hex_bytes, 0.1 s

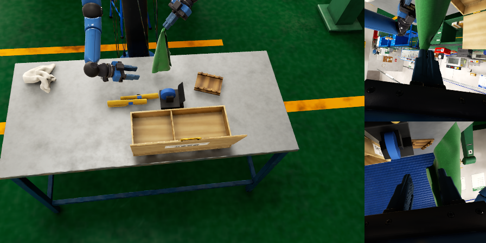R -141 1283 973, 88 40 26, -28 -1 96, 44. L 7 1046 1073, -61 53 -59, 70 0 -72, 2. Base. Camera 2312, 7 88 48, 100 -8 0

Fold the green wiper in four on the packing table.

800800800800800800882800800800800800800FFF800800800
